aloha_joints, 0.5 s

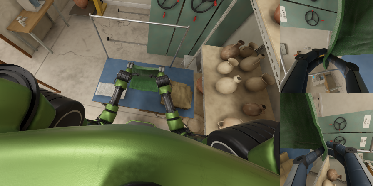R joints -23 -4 105 -13 -72 24, 596 -83 1075, 95 0 -31, 31 0 95, 0, tips 0 -8 142, 12 6 144, -12 8 144. L joints -10 -8 108 -6 -69 11, 595 162 1069, 95 0 -32, -32 0 -95, 0, tips 0 6 141, 12 -7 144, -12 -6 144. Torso joints 821. Base. Camera 88 9 1800, 35 6 -94, 16 -99 0
[-0.182, -0.139, 1.880, -0.104, -1.200, 0.192, 0.00, 0.000, 0.006, 0.141, 0.012, -0.007, 0.144, -0.012, -0.006, 0.144, -0.401, -0.076, 1.835, -0.219, -1.248, 0.417, 0.00, 0.000, -0.008, 0.142, 0.012, 0.006, 0.144, -0.012, 0.008, 0.144, 0.821, 0.000, 0.000, 0.000]

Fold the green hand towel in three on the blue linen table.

[-0.185, -0.151, 1.839, -0.098, -1.199, 0.198, 0.00, 0.000, -0.009, 0.133, 0.012, 0.007, 0.137, -0.012, 0.006, 0.138, -0.404, -0.087, 1.793, -0.199, -1.250, 0.424, 0.00, 0.000, 0.009, 0.133, 0.012, -0.006, 0.138, -0.012, -0.006, 0.138, 0.821, 0.000, 0.000, 0.000]
